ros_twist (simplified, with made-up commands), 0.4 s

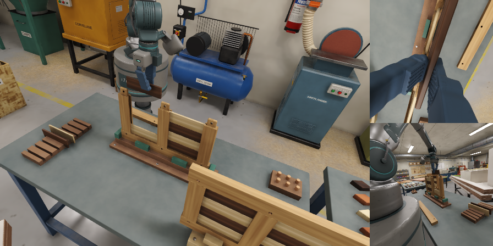R 522 356 1126, 0 0 -100, -100 4 0, 7. Base. Camera 1137 716 1535, -74 -24 -63, -39 92 10

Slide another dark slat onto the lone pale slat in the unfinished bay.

twist: {linear: {x: 0.000, y: 0.002, z: -0.050}, angular: {x: 0.00, y: 0.00, z: 0.00}}
gripper: {position: 0.000}
cmd_vel: {linear: {x: 0.000, y: 0.000}, angular: {z: 0.000}}
